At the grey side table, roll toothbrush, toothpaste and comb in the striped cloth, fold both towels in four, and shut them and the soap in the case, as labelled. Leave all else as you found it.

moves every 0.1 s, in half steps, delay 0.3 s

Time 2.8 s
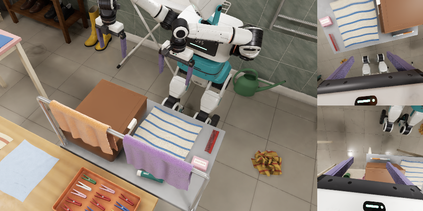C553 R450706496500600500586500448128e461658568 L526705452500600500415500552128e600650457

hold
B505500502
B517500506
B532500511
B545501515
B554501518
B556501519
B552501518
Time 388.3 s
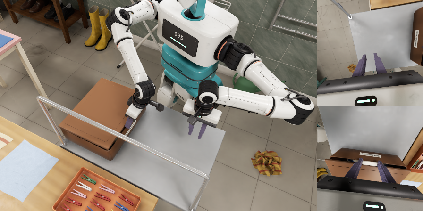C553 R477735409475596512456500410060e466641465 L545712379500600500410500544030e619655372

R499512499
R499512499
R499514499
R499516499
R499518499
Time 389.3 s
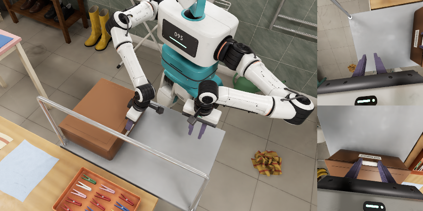C553 R477739409476596512455500411060e465644464 L545712380500600500410500544030e619655372

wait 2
R500508500499500499490 L499500499500500500510
R500506500500500500510 L499500499500500500520
R500504500
R500502500500500500530 L500500500500500500518
R500500500
R503492500500500500531 L500500500500500500520
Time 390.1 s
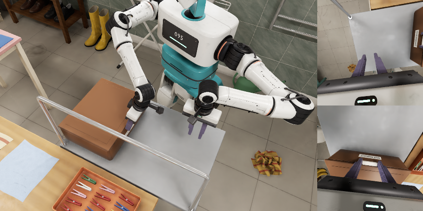C553 R477739409475596512455500411060e465644464 L545712380500600500410500544050e619655372

R512464495
R522438493499500499507 L500500500500500500510
R519434509498502496500 L499496501
R510444531497506492506 L499490504500500500510
R502450542494510489500 L497488506
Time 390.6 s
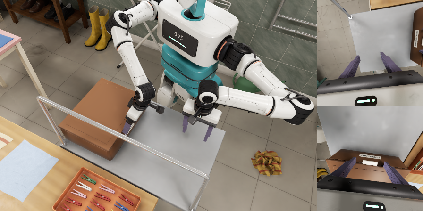C553 R479734409476596512455500411116e466640464 L545712380500600500410500544089e619655372

R504452544494510489506 L497488506500500500510
R505452542495510488500 L497490506
R505452542497510489500 L499490504500500500505
R501460552495510490500 L499490504
R498468562495510490500 L499490504500500500504
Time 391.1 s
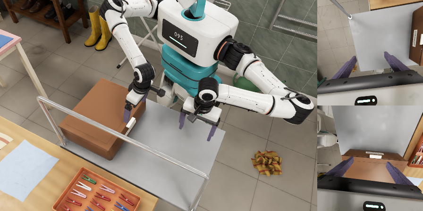C553 R481719417484598508450499414128e457629476 L545709381500600500410500544110e618654372

R494472567497512492500e466470568 L499492504
R494472567495512493500 L499492504500500500505
R495472565495512493500 L499492504
R494472567497512492500 L499492504500500500504
R492472566497512492500 L497492503
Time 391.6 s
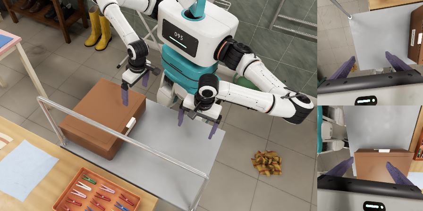C553 R481709433493600504441499419128e447621495 L544706382500600500410500544124e618653372

R493474561498510493500 L497492503
R498484538498506496500 L500494503
hold
hold
hold
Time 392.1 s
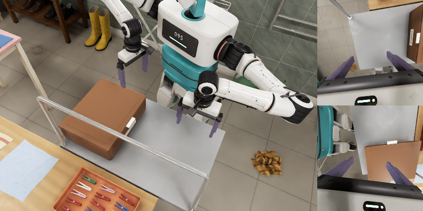C553 R480701450500600499433499426128e440619514 L544704383500600500410500544128e617652372

hold
hold
hold
hold
hold
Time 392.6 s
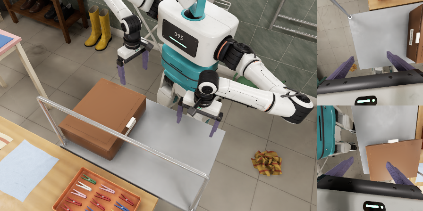C553 R480701451500600499433500426128e440619513 L544704383500600500410500544128e617652372

hold
hold
hold
hold
hold
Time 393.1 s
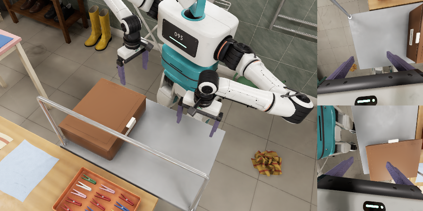C553 R480701451500600499433500426128e440619513 L544704383500600500410500544128e617652372

done
